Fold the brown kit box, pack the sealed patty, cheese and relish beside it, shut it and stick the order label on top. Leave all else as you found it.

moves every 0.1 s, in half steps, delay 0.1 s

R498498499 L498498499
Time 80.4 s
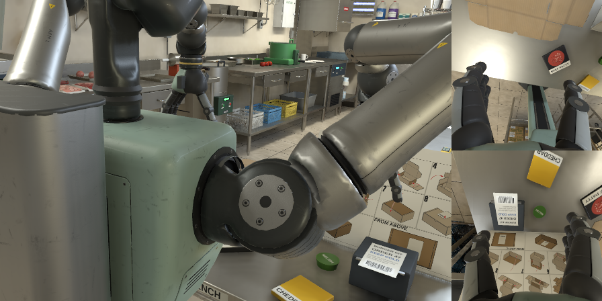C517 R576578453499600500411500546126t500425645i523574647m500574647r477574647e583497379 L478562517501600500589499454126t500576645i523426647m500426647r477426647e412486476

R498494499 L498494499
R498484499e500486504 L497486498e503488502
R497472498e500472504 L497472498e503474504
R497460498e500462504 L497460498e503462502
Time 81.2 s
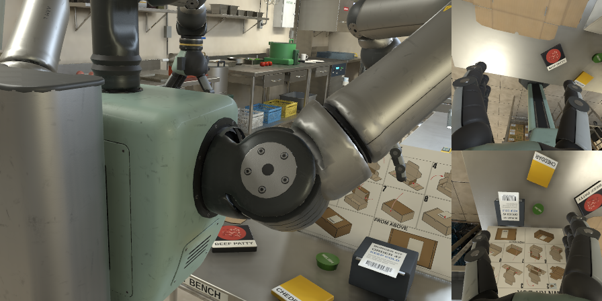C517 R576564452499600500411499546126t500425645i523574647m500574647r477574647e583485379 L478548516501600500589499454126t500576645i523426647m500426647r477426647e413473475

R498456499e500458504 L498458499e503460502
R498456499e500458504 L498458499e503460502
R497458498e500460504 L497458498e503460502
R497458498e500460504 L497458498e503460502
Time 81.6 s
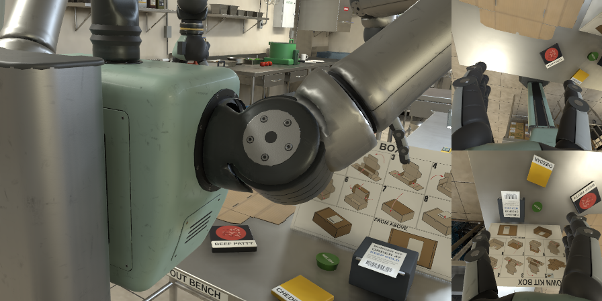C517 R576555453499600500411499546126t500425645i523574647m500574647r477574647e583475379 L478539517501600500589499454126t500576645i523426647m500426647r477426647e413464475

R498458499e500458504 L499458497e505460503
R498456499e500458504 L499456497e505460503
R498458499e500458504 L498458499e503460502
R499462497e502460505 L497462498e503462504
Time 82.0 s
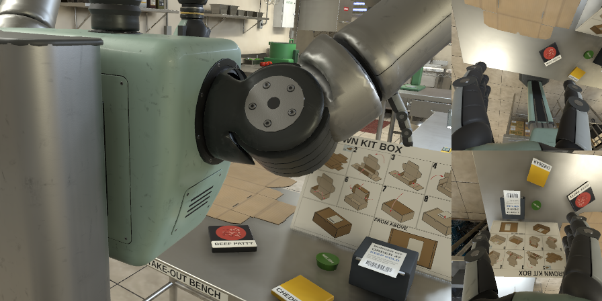C517 R576546453499600500411499546126t500425645i523574647m500574647r477574647e583466379 L478530517501600500589499454126t500576645i523426647m500426647r477426647e413455476

R497472496e503466506 L497472498e501466507
R497484498e503480506 L497484498e502480505
hold
hold
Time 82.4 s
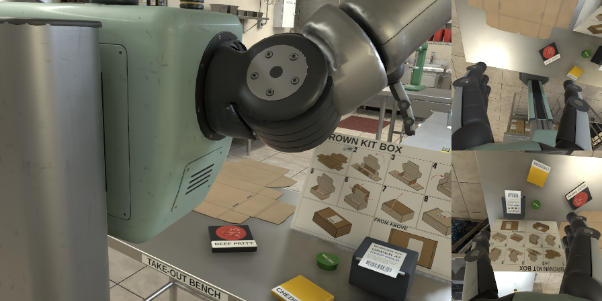C517 R576543452499600500411500546126t500425645i523574647m500574647r477574647e584462379 L478526517501600500589499454126t500576645i523426647m500426647r477426647e412450476

hold
hold
hold
B501503500
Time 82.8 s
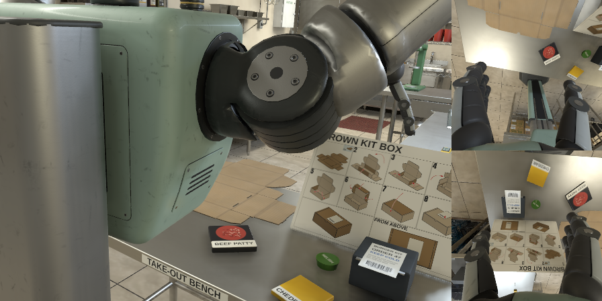C517 R576543453499600500411499546126t500425645i523574647m500574647r477574647e584462379 L478526517501600500589499454126t500576645i523426647m500426647r477426647e412450476

B503510500
B506520499
B510530499
B513539499
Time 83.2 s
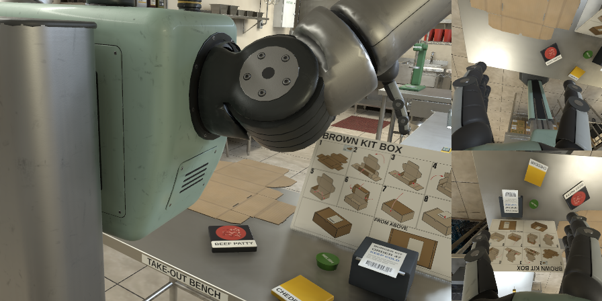C517 R571543457499600500411499546126t500425645i523574647m500574647r477574647e578461385 L473526521500600500589500454126t500576645i523426647m500426647r477426647e407450482

B515547499
B517554498
B519558498
B520561498
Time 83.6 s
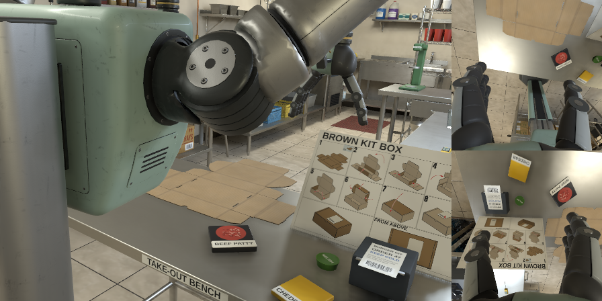C517 R553543475499600500412499547126t500425645i523574647m500574647r477574647e561462402 L456526539501600500589499454126t500576645i523426647m500426647r477426647e390450499

B520563498
B520564498
B520563498
B519560499
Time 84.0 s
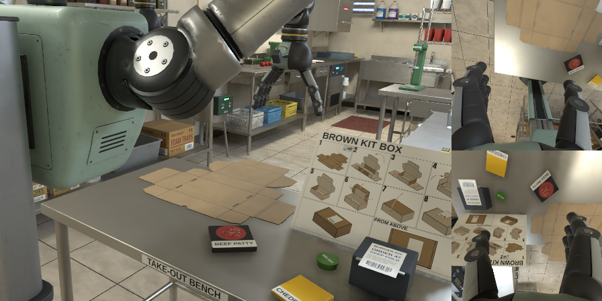C517 R534543495499600500412499547126t500425645i523574647m500574647r477574647e540462421 L437526560501600500588499453126t500576645i523426647m500426647r477426647e371450520

B518555499
B516550499
B514541498
B511534499
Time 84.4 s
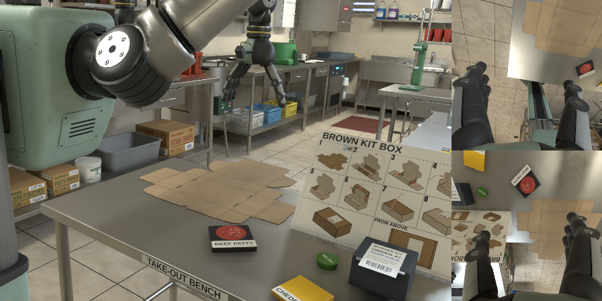C517 R517542511500600500412500548126t500425645i523574647m500574647r477574647e524462437 L420526577501600499588499453126t500576645i523426647m500426647r477426647e355450537

B508525499
B504515500
hold
hold
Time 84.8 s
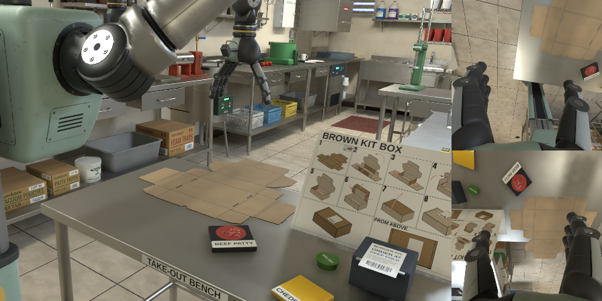C517 R511542517500600500412500548126t500425645i523574647m500574647r477574647e519462443 L415526582501600499588499453126t500576645i523426647m500426647r477426647e349450543

hold
hold
hold
hold
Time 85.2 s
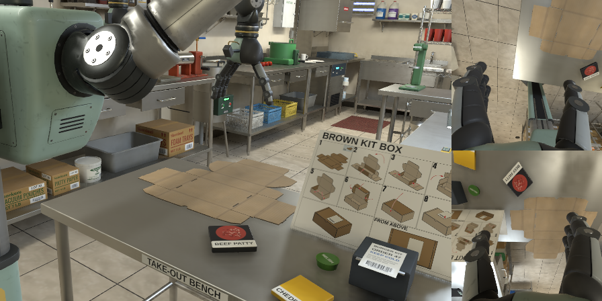C517 R513543516499600500412499548126t500425645i523574647m500574647r477574647e519462443 L416526581500600500588500453126t500576645i523426647m500426647r477426647e350450542

hold
hold
hold
hold
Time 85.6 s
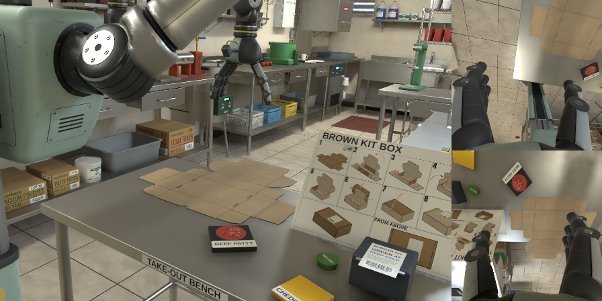C517 R512542516499600500412500548126t500425645i523574647m500574647r477574647e519462443 L416526582501600500588499453126t500576645i523426647m500426647r477426647e349450542

R494522519501500498500 L485528485483472493500t500498500i500502500m500502500r500502500
R489546540502502497500 L472558476467444489500t500494500i500506500m500506500r500506500
R484556553 L463572475457432490500t500491500i500509500m500509500r500509500
R484554553501502498500 L464570473456430492500t500490500i500510500m500510500r500510500
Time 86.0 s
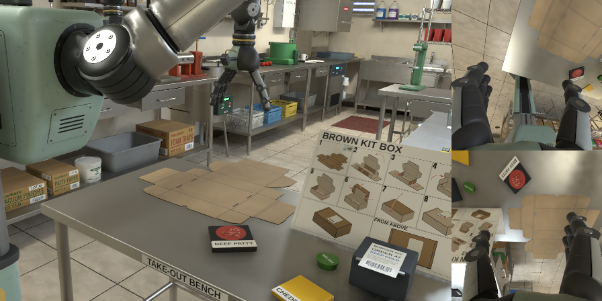C517 R511551523501600500413501549126t500425645i523574647m500574647r477574647e519464451 L412536577509598481598488486121t500570645i523432647m500432647r477432647e339460552

R488554546502502497500 L467566468456428496500t500490500i500510500m500510500r500510500
R490554543e491518557 L468566464453424502500t500492500i500510500m500511500r500511500
R492552544503502499500 L469566465451422505500t500493500i500511500m500511500r500511500
R491552545 L470566467451424510500t500494500i500511500m500511500r500511500
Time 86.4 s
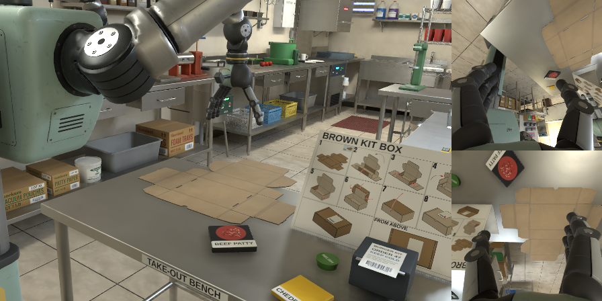C517 R509563534502600501413502550126t500425645i523574647m500574647r477574647e518469463 L405551570527587459589494545098t500560646i523444647m500445647r477445647e320481561

R490554547e499544559 L470566467451422514500t500494500i500511500m500511500r500511500
R490554547500502500500e499550559 L470566467449422518500t500493500i500511500m500511500r500511500
R491556545e491544557 L469568465448420519500t500492499i500511500m500511500r500511500
R491554545502502501500 L469566465446420523500t500491499i500505500m500505500r500505500
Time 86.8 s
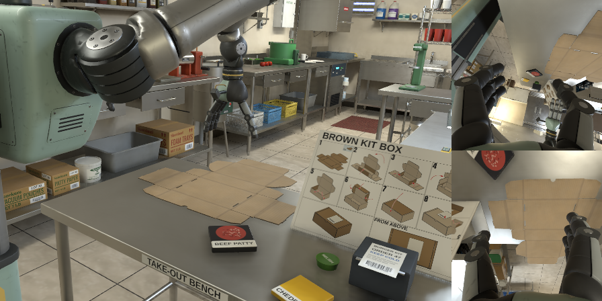C517 R507575545502600500414502551126t500425645i523574647m500574647r477574647e517478475 L399566564545573449548528583079t500554646i523457647m500457647r477457647e302501558

R492552544502504501500 L470564463444420526500t500490500i500505500m500505500r500505500
R491552545 L470566463445420529500t500490500
R491554545502502501500e485556551 L472564464445422529500t500501500i500501500m500501500r500501500
R493554546501504503500 L472566464444422531500t500495499i500505499m500504499r500504499
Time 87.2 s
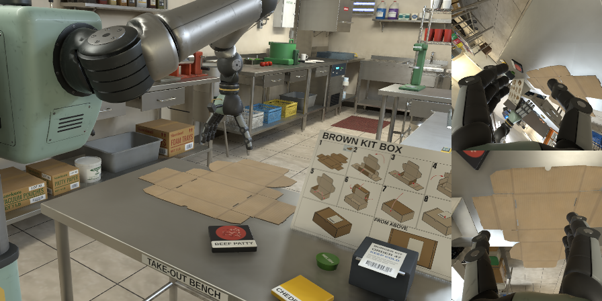C517 R505587555502600500415501553126t500425645i523574647m500574647r477574647e513487486 L393581556561563452488567573066t500545645i523461647m500462647r477462647e286515547

R494554544501504503500 L472564464443424532500t500499500i500501500m500501500r500501500
R493550542501502503500 L474560465448428533500t500496500
R495530525 L483536477468454521500t500498500i500499500
R499508506 L496510491489484508500t500490499i500505499m500505499r500505499
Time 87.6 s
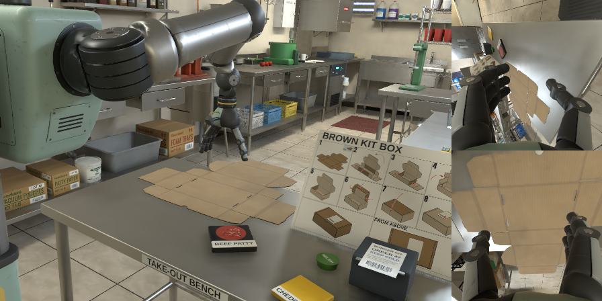C517 R504597564500600500416500555126t500425645i523574647m500574647r477574647e508496495 L388593550569561462447579530063t500543645i523463647m500463647r477463647e278519537

Lt500499500i500499500m500499500r500499500
Lt500499500i500499500m500499500r500499500
Lt500501500
hold
